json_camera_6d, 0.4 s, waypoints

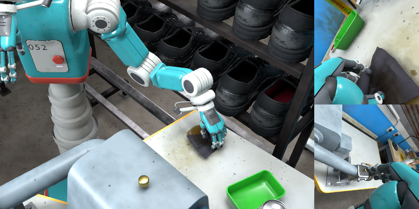R -254 -72 681, -1 69 72, 0 72 -69, 63, tips 10 -8 81, 14 69 82, 3 70 83, -8 70 80, -19 69 68. L 137 95 992, 0 71 71, -56 -59 59, 29, tips 10 -12 82, 14 -51 83, 3 -51 82, -8 -45 80, -18 -47 72. Camera 1550, 1 -69 -72
{"right": {"position": [-0.254, -0.072, 0.681], "rotation": [1.000, 0.008, 0.004, -0.003, 0.721, -0.693], "gripper": 0.063, "thumb": [0.010, -0.008, 0.081], "index": [0.014, 0.069, 0.082], "middle": [0.003, 0.070, 0.083], "ring": [-0.008, 0.070, 0.080], "little": [-0.019, 0.069, 0.068]}, "left": {"position": [0.137, 0.095, 0.992], "rotation": [-0.829, 0.398, -0.393, -0.559, -0.586, 0.586], "gripper": 0.029, "thumb": [0.010, -0.012, 0.082], "index": [0.014, -0.051, 0.083], "middle": [0.003, -0.051, 0.082], "ring": [-0.008, -0.045, 0.080], "little": [-0.018, -0.047, 0.072]}}

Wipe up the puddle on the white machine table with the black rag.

{"right": {"position": [-0.254, -0.072, 0.681], "rotation": [1.000, 0.008, 0.003, -0.003, 0.721, -0.693], "gripper": 0.063, "thumb": [0.010, -0.008, 0.081], "index": [0.014, 0.069, 0.082], "middle": [0.003, 0.070, 0.083], "ring": [-0.008, 0.070, 0.080], "little": [-0.019, 0.069, 0.068]}, "left": {"position": [0.141, 0.069, 1.017], "rotation": [-0.829, 0.399, -0.392, -0.559, -0.586, 0.586], "gripper": 0.029, "thumb": [0.010, -0.012, 0.082], "index": [0.014, -0.051, 0.083], "middle": [0.003, -0.051, 0.083], "ring": [-0.008, -0.045, 0.080], "little": [-0.018, -0.047, 0.072]}}
